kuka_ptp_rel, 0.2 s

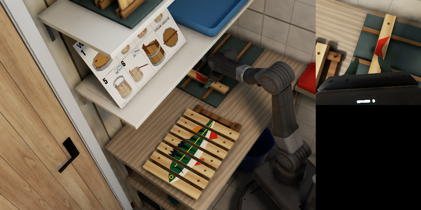R joints -8 26 81 17 50 -42, 621 73 91, 35 27 -90, 66 -75 4, 57. Torso joints 297. Base. Camera -420 772 1604, 56 -21 -80, -52 -84 -14

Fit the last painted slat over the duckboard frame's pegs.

PTP_REL {A1 0.60, A2 0.67, A3 1.12, A4 -1.67, A5 -6.05, A6 10.99}
